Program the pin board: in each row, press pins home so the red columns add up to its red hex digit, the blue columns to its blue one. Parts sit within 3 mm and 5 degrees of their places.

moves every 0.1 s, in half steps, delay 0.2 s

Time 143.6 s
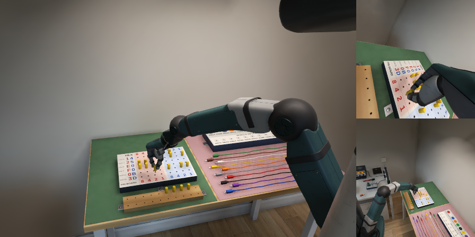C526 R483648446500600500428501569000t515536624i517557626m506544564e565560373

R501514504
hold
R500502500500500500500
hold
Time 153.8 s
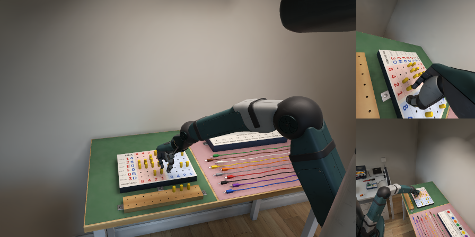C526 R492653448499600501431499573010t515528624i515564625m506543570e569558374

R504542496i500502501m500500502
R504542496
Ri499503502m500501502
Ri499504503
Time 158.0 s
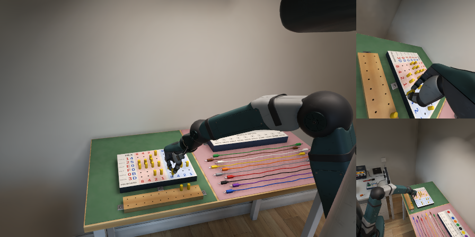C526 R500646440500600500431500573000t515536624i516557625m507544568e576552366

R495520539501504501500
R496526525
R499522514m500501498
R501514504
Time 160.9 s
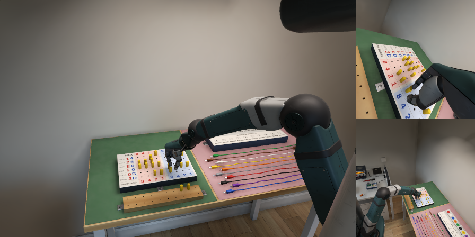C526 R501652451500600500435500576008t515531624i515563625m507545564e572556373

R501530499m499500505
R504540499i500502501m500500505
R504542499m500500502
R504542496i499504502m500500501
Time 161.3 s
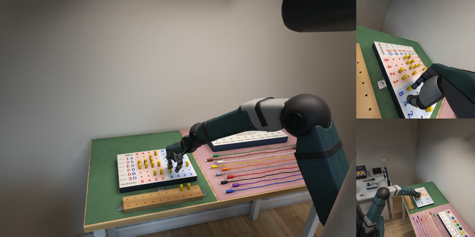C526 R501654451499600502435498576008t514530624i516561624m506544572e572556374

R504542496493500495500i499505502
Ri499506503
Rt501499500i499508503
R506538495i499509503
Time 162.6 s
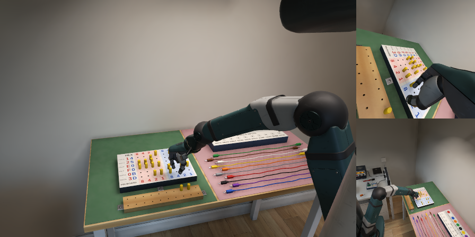C526 R505650442500600500434500575012t515529624i515567626m506544574e577552366

R511538471
R505536487
R502528496
R499516499
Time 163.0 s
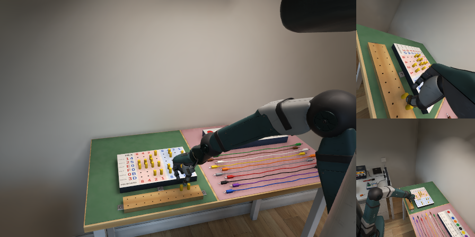C526 R509656432500600500432500573010t515529624i515565625m506544574e579550363

R499508499
hold
hold
hold
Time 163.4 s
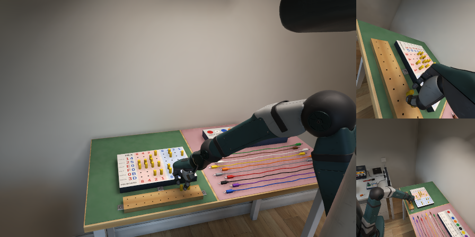C526 R509660431500600500432500573010t515529624i515565625m506544574e578551364

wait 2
R501504501t500503500i500496500
R501506501
Rt500503500i501495500
Rt500503500i501495500
Rt500503500i501495500
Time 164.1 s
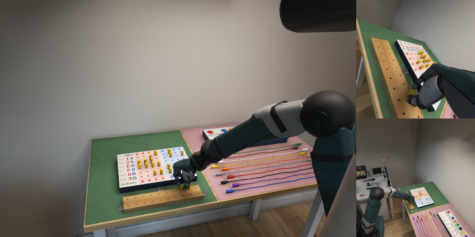C526 R509660432500600500432500573007t515530624i515562625m506544574e578551364

R500498500t499503500i500495500
R500490500t500501501i499500500
R500482500t500504499i500495498
R500470500t501510497i502490496m500500497
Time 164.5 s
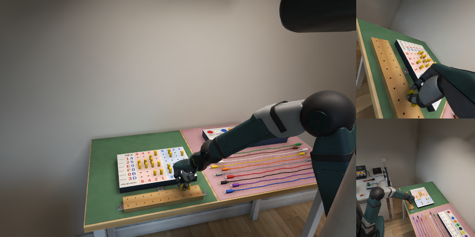C526 R509660432500600500432500573003t515533624i516558626m506544574e578551364

R500460503t502514495i503486494
R500456508i502487495m500500497
R496460520500502500500t501514495i502486495m500500497
R493468534500504500500m500500497
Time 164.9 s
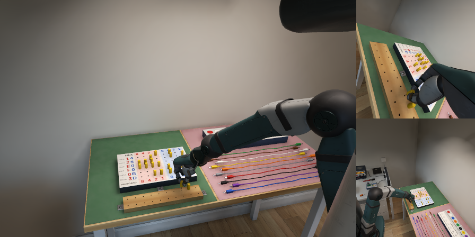C526 R509654432500600500432500573001t515534624i517556625m506544572e580549362

R489478548500504500500t501513496m500500497
R487490560500506500500
R488498567500508500500m500500497
R490504563500506500500
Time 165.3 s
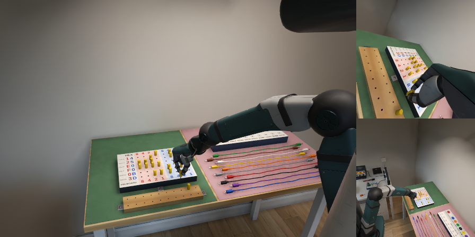C526 R507647439500600500433500575000t515535624i516556625m506544569e580550363

R490510552500504500500
R494520538501504501500t502513496m500500497
R496526525
R498522513
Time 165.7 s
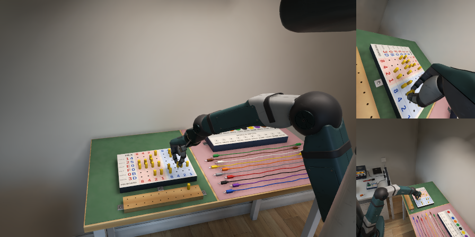C526 R504648453500600499437501578000t515535624i516556625m506544566e574555373

R501516504m500501498
hold
hold
hold
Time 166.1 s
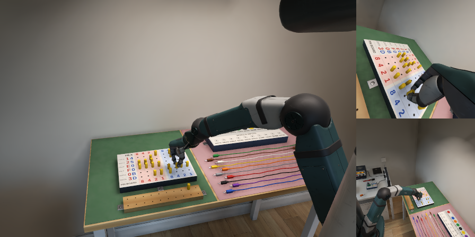C526 R504653455500600500438500578001t515535624i516556625m506545563e573557375

R499504501
R499510501
R500514500
R501516499
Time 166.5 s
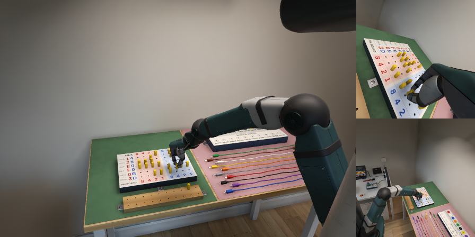C526 R504654456500600500438500578001t515535624i516556625m507545562e573557375

R501518499
R501518499
hold
hold
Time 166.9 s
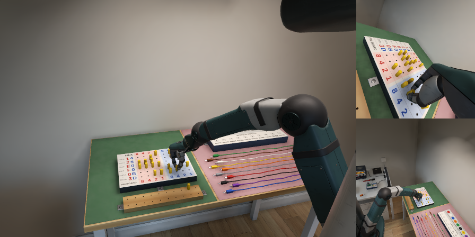C526 R504656455500600501438499578001t515535624i516556625m507545562e572558376

hold
R501504499t501507498i501493498
R501500499t500501500i500499500
R501496499t500498500i500502500
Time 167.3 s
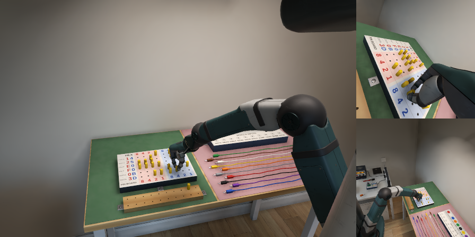C526 R504656455500600500438499578001t515534624i516556625m507545562e572558376

R503494497t500496500i500504500
R504484496t500494500i499507499m500500502
R506474495t500496500i499507499m500497504
R512478489t500498500m500500506
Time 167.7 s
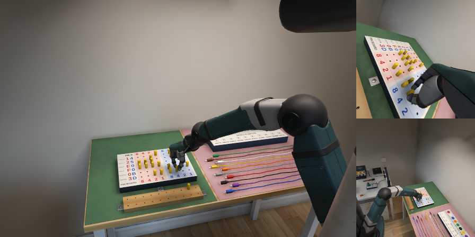C526 R505655455500600500438500578007t515531624i516561626m507545563e573557375

R516486485i500502500m500498505
R513496488m500500507
R509508492i500499500
R504522496m500501504
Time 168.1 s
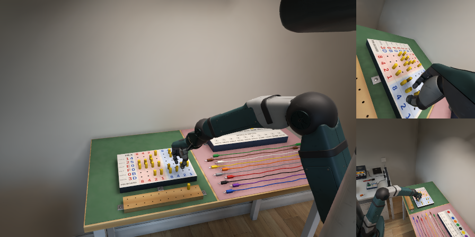C526 R507651452500600500438500578011t515529624i515566625m507543569e575555372

R503534500
R504542499499500499500i500500501m500500502
R504548496
R504542496
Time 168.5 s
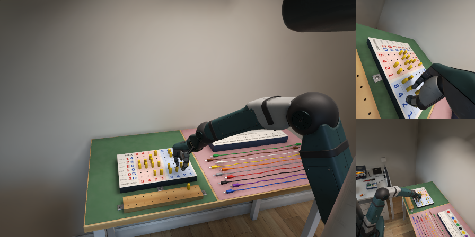C526 R507654452499600502438497578009t515529624i516563624m507543573e575555373

Ri499504502
Ri499505503
Ri499506503
R506538495492500494500
R504520496i499507503
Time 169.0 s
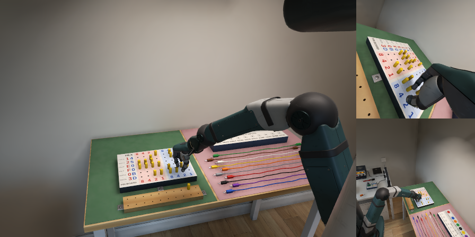C526 R507654453497600503438496579009t515529624i516561624m507543574e575555373

R506500495i499508502
R508486488i499507502
R511476479
R519476461499498499500i500498499
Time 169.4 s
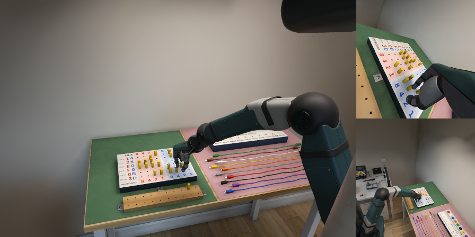C526 R508654452499600501438498579011t515529624i515565626m507543575e575555372

R524488446500496500500i500495498
R526502442500496500500
R525514445499496499500i500498499
R518530457
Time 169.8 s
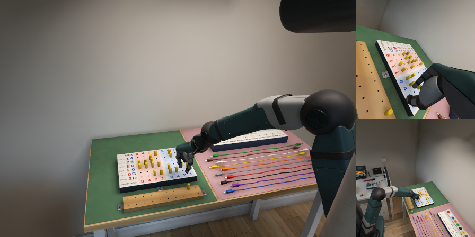C526 R512650442499600501437499577011t515529624i515565626m507543575e581550363

R511538471500498500500
R505536487
R502528496
R499518499
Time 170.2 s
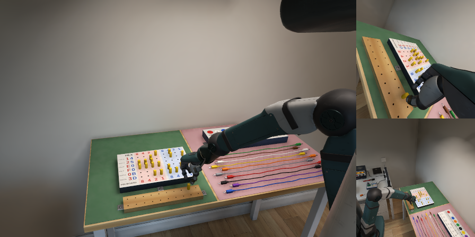C526 R516655434500600500435499576010t515529624i515564625m507543575e583549361

hold
R500502500
hold
hold
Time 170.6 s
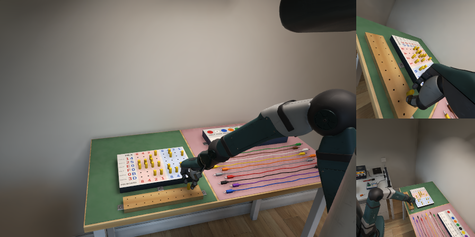C526 R516660433500600500435500576010t515529624i515564625m507543575e581550363

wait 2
R501502501t500504500i500496500
R501504501
R500504500t500504500
Rt500504500i500496500
Ri500496500
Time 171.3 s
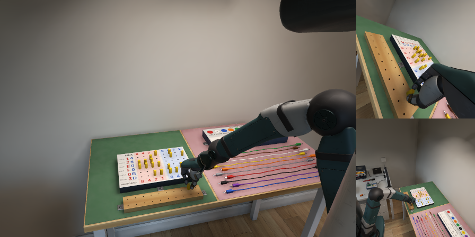C526 R516660434500600500435500576005t515532624i515561625m507543575e581550363

R500498500t500504500i500496500
R500490500t500501500i500498500
R501482499t501506498i501493498m500500498
R501470499t501512496i502488495m500500497
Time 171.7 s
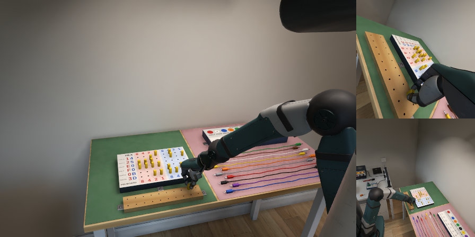C526 R516659434500600500435500576002t515534625i516559626m507543575e581550363

R500460503t501514495i502487494m500500497
R501456510t501514495i502486495m500500497
R502460520499504499500m500500497
R501470537499506499500m500500497
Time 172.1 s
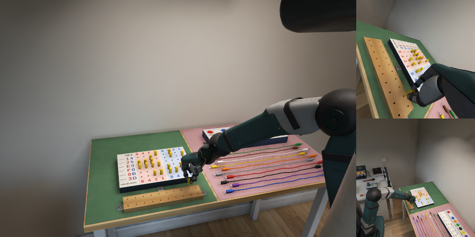C526 R516652434500600501435499576000t515536624i516557625m507543571e584548360

R502480552500508500500m500500497
R504490564500510500500
R505496571500510500500t502513496m500500497
R505504568500508500500
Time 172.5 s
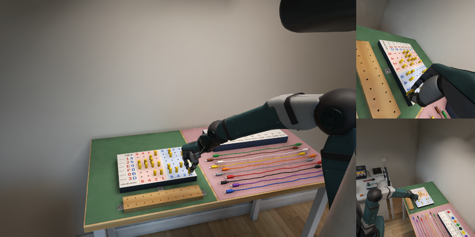C526 R516647443500600500439500579000t515536624i516557625m507544568e584549362

R503512557503506500500m500500497
R504520540503504500500
R504526526500504500500m500501498
R502522514
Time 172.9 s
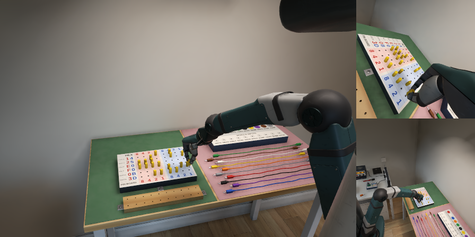C526 R517649457500600500444500583000t515536624i516557625m507544565e579553372

R501516504
hold
hold
hold
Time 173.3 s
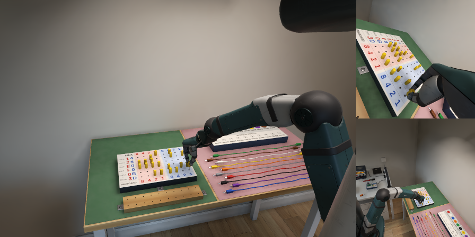C526 R517653459500600500445500583000t515536624i516557625m507545564e578555374

R500506503
R500510503
R501514501
R503516500
R501516499
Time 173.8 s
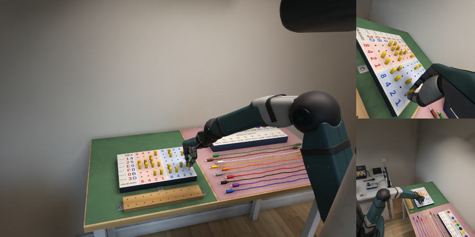C526 R517654459500600500445500583000t515536624i516557625m507545564e578555375

R501518499
R501514499
R501508499
hold
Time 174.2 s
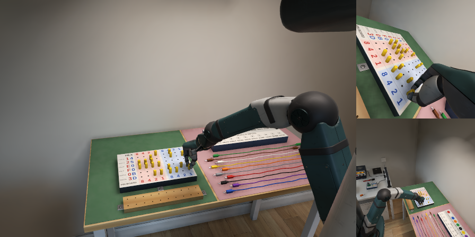C526 R517656459500600500445500583000t515536624i516557625m507545564e577556376

hold
R501504499t501507498i501493498
R501500499t500499500i500499500
R501498499t500498500i500502500
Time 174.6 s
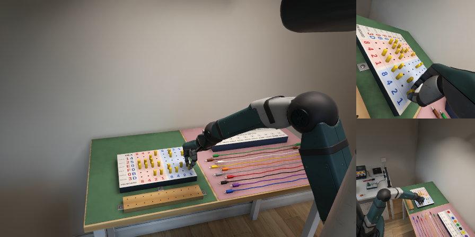C526 R517656459500600500445500583000t515536624i516557625m507545564e577556376

R503494497t500496500i500504500
R502484496t500494500i499507499m500500502
R503478494t500496500i499506499m500498504
R511480488m500497505
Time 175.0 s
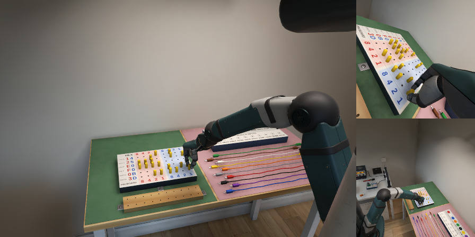C526 R518656459500600500445500583005t515533624i516561626m507545564e577555375

R515486484i500501500m500498505
R512496486m499499504
R507508493
R503522497m500500502
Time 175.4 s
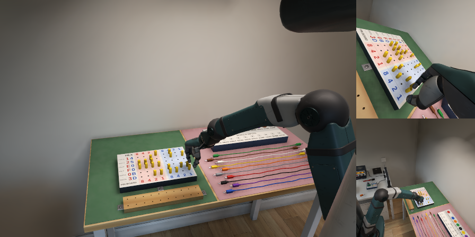C526 R520652456500600500445500583009t515529624i515566625m507542570e580553371

R503532497m500501502
R503540497i500500501
R503542497
R506542495m500501501
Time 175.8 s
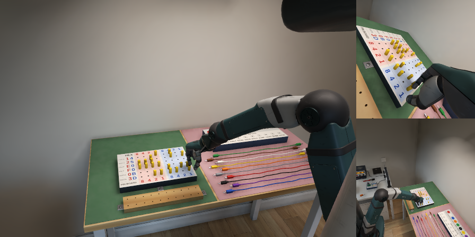C526 R520654456499600502445498584008t515529624i516563624m506542572e580553372

R506542495493500495500i499503502m500501501
R506542495m500501501
Ri499504502m500501501
R506538495t500493500i499513502
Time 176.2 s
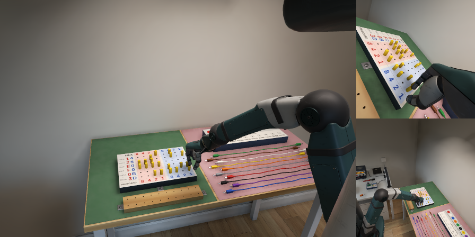C526 R520654456498600503445496584008t515529624i516562624m506543573e580553372

R506514495t500484500i499525502
R506488495i500528501
R502472496i500527500
R499460490499498499500t500496500i500505499
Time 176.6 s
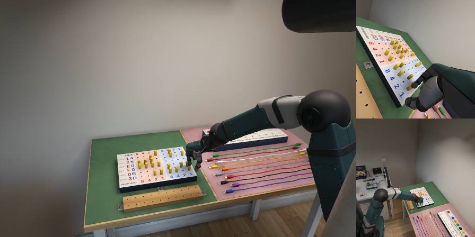C526 R521654455499600501445498584024t515520624i515573626m507544574e580553371

R500454476500496500500i500494500
R496450463499496499500i500491500
R494452452499494499500i500494500
R494456443500492500500i500497500
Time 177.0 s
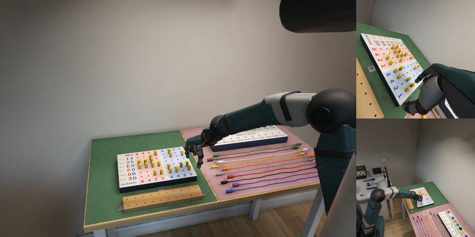C526 R520644450500600500443500582036t515513624i515584625m507544574e584549364

R493458436500490500500
R492460432499490499500
R489464429499488499500
R489466426500488500500
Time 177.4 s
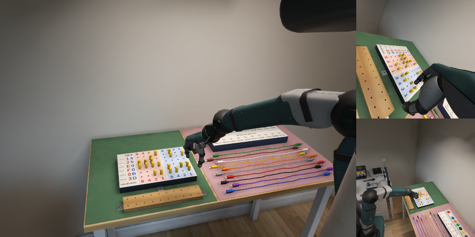C526 R519634437500600500438500578034t515513624i515581625m507544574e590546353

R489468426499488501500
R491472430499488501500
R491480446499490499500
R493486463499492499500
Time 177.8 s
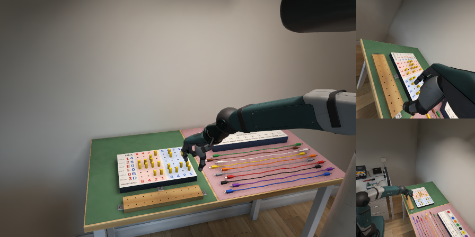C526 R517627421500600501431499572034t515513624i515581625m507544574e597544343

R494494481
hold
R499500499
hold
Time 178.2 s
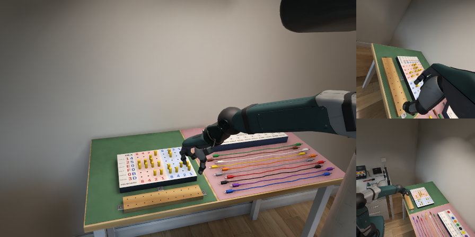C526 R516626416500600500428500569034t515513624i515581625m507544574e600544341

hold
hold
hold
hold
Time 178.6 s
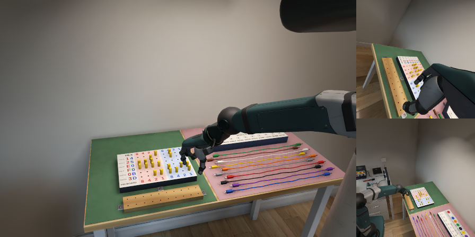C526 R516625416500600500428500569034t515513624i515581625m507544574e600544341

hold
hold
hold
hold
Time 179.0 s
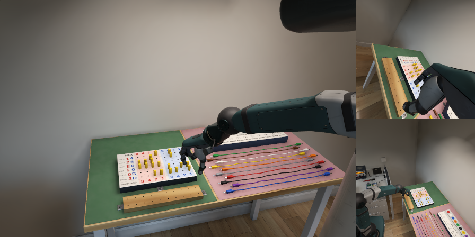C526 R516625416500600500428500569034t515513624i515581625m507544574e600544341

done
